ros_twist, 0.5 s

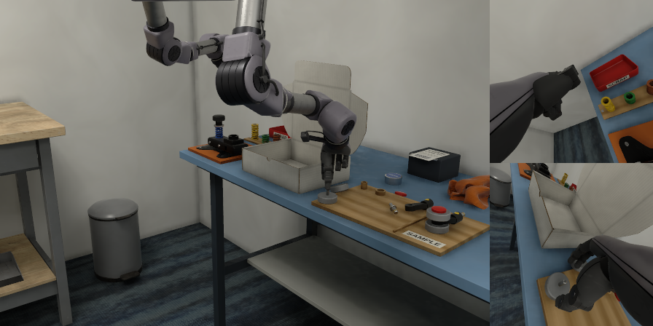R 267 -261 874, 0 0 -100, 82 58 0, 63, tips 15 8 125, 24 86 126, 5 86 125, -11 40 66, -27 37 59. L 593 424 1006, 0 0 -100, -100 0 0, 0, tips 55 -91 68, 30 -143 97, 5 -40 64, -20 -145 97, -44 -122 85. Base. Camera -855 -1005 1342, 69 66 -30, 69 -73 -1

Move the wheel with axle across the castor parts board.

right_twist: {linear: {x: -0.001, y: -0.001, z: -0.050}, angular: {x: 0.00, y: 0.00, z: 0.00}}
right_gripper: {position: 0.064}
right_thumb: {thumb_x: 0.000, thumb_y: 0.000, thumb_z: 0.000}
right_index: {index_x: 0.000, index_y: 0.000, index_z: 0.000}
right_middle: {middle_x: 0.000, middle_y: 0.000, middle_z: 0.000}
right_ring: {ring_x: 0.000, ring_y: 0.000, ring_z: 0.000}
right_little: {little_x: 0.000, little_y: 0.000, little_z: 0.000}
left_twist: {linear: {x: 0.000, y: 0.000, z: 0.000}, angular: {x: 0.00, y: 0.00, z: 0.00}}
left_gripper: {position: 0.000}
left_thumb: {thumb_x: 0.000, thumb_y: 0.000, thumb_z: 0.000}
left_index: {index_x: 0.000, index_y: 0.000, index_z: 0.000}
left_middle: {middle_x: 0.000, middle_y: 0.000, middle_z: 0.000}
left_ring: {ring_x: 0.000, ring_y: 0.000, ring_z: 0.000}
left_little: {little_x: 0.000, little_y: 0.000, little_z: 0.000}
cmd_vel: {linear: {x: 0.000, y: 0.000}, angular: {z: 0.000}}
